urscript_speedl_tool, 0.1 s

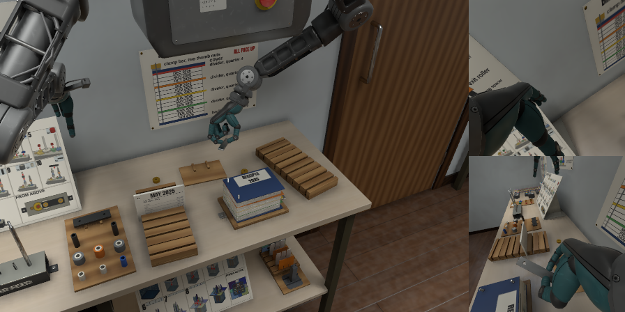R -28 753 1029, 15 81 -57, -97 23 8, 5, tips 18 32 107, 18 59 107, 6 45 62, -10 43 55. L -463 620 955, 0 100 0, 39 0 -92, 96, tips 15 12 123, 21 -106 124, 4 -106 125, -13 -107 122. Base. Camera 915, 0 61 79, 100 0 0

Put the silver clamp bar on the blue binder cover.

speedl(in_tool([0.096, -0.046, 0.073, 0.17, -0.05, -0.69]), a=5) # right
rq_move(255) # right
set_thumb([0.000, 0.000, 0.000]) # right
set_index([0.000, 0.000, 0.000]) # right
set_middle([0.000, 0.000, 0.000]) # right
set_ring([0.000, 0.000, 0.000]) # right
speedl(in_tool([0.000, 0.000, 0.000, 0.00, 0.00, 0.00]), a=5) # left
rq_move(0) # left
set_thumb([0.000, 0.000, 0.000]) # left
set_index([0.000, 0.000, 0.000]) # left
set_middle([0.000, 0.000, 0.000]) # left
set_ring([0.000, 0.000, 0.000]) # left
set_base([0.000, 0.000, 0.00])
